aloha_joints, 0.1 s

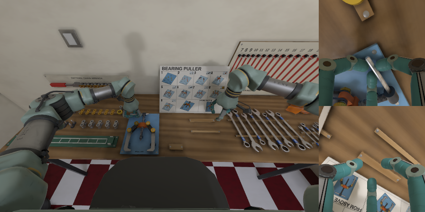R joints 92 57 -94 104 -123 105 97, 493 -327 101, 0 0 -100, -11 99 0, 37, tips 0 -26 147, 23 13 147, -23 13 147. L joints 78 31 -88 88 -133 102 26, 553 166 11, 0 0 -100, 100 2 0, 13, tips 0 16 132, 12 -7 132, -12 -7 132. Torso joints 328. Base. Head 0 46. Camera 122 -1 564, 69 0 -73, 0 -100 0
[1.356, 0.547, -1.536, 1.535, -2.324, 1.785, 0.462, 0.09, 0.000, 0.016, 0.132, 0.012, -0.007, 0.132, -0.012, -0.007, 0.132, 1.604, 0.998, -1.646, 1.814, -2.152, 1.827, 1.699, 0.26, 0.000, -0.026, 0.147, 0.023, 0.013, 0.147, -0.023, 0.013, 0.147, 0.328, 0.000, 0.000, 0.000, 0.002, 0.799]

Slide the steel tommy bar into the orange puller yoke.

[1.358, 0.540, -1.536, 1.535, -2.324, 1.788, 0.467, 0.04, 0.000, 0.013, 0.131, 0.008, -0.005, 0.130, -0.009, -0.006, 0.130, 1.604, 0.998, -1.646, 1.814, -2.152, 1.827, 1.699, 0.26, 0.000, -0.026, 0.147, 0.023, 0.014, 0.147, -0.023, 0.013, 0.147, 0.328, 0.000, 0.000, 0.000, 0.002, 0.799]
